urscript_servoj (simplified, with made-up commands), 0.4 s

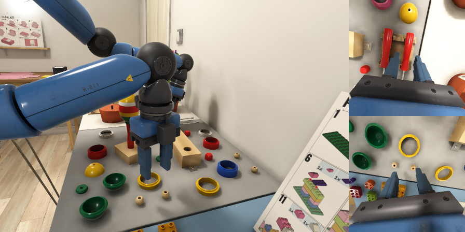R joints -6 0 108 0 -109 74, 431 -180 84, 0 0 -100, 93 38 0, 43. L joints 1 38 47 0 -104 -1, 573 230 64, -33 0 -94, -1 100 0, 36. Torso joints 739. Base. Camera 347 -536 339, 31 89 -34, 95 -31 4
right: servoj([-0.1035, 0.0052, 1.8936, -0.0035, -1.8959, 1.2843])
right: rq_move(139)
left: servoj([0.0262, 0.6644, 0.8168, -0.0074, -1.8159, -0.0201])
left: rq_move(158)
set_torso([0.739])
set_base([0.000, 0.000, 0.0000])

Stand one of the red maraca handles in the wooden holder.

right: servoj([-0.1035, 0.0050, 1.8889, -0.0035, -1.8915, 1.2843])
left: servoj([0.0259, 0.6696, 0.7935, -0.0073, -1.7997, -0.0198])
